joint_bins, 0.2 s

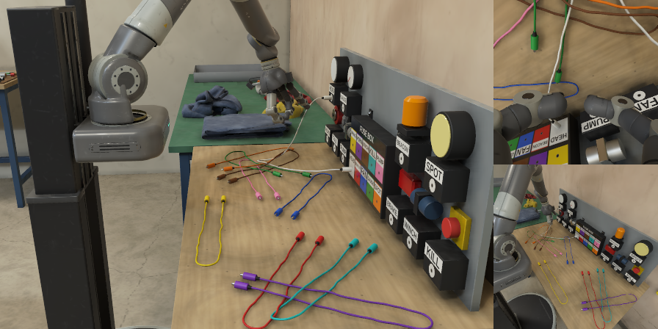R joints -27 36 23 100 -53 54 2, 523 370 174, 25 -9 -97, 55 83 6, 16, tips 0 -21 158, 30 124 157, 0 19 160, -30 125 157. Torso joints 797. Base. Camera 294 -1254 573, 6 95 -32, 100 -7 -1

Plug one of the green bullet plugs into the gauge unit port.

131 135 119 129 131 124 148 29 128 128 128 128 128 128 128 128 128 128 128 128 128 128 128 128
